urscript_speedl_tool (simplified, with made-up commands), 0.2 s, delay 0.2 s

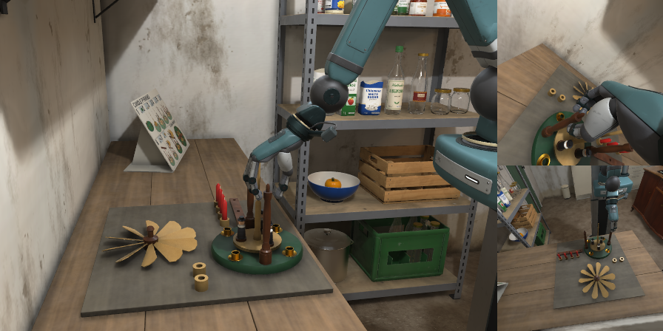R 48 324 874, 0 100 1, -100 0 1, 25, tips 15 27 124, 24 67 125, 7 67 125. Camera 521, 1 29 96, 100 -2 0

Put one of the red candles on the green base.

speedl(in_tool([-0.037, 0.048, -0.107, 0.15, -0.02, 0.01]), a=5)
rq_move(178)
set_thumb([0.000, 0.000, 0.000])
set_index([0.000, 0.000, 0.000])
set_middle([0.000, 0.000, 0.000])
